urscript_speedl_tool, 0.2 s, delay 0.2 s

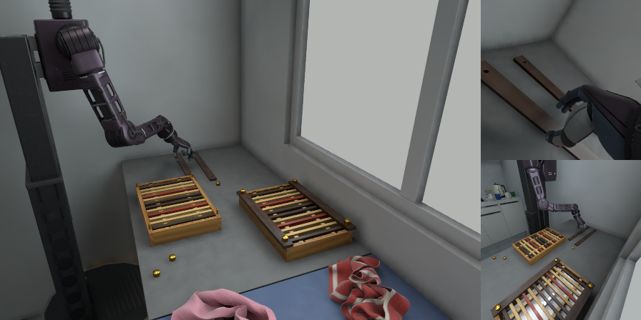R -262 570 1404, -1 100 0, 93 1 37, 41, tips 13 12 104, 20 66 105, 5 66 105, -8 34 56, -18 33 50. Base. Camera 614, 0 38 92, 100 1 0

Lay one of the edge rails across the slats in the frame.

speedl(in_tool([0.001, -0.002, 0.051, -0.02, -0.03, 0.04]), a=5)
rq_move(126)
set_thumb([0.000, 0.000, 0.000])
set_index([0.000, 0.000, 0.000])
set_middle([0.000, 0.000, 0.000])
set_ring([0.000, 0.000, 0.000])
set_little([0.000, 0.000, 0.000])
set_base([0.000, 0.000, 0.00])
